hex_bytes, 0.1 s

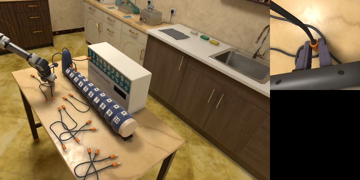R -492 857 1138, -1 91 42, 93 16 -33, 14. Base. Camera 1687, 8 59 80, 99 -13 0

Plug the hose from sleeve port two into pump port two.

8177FB7C47F37F67CFFF2800800800
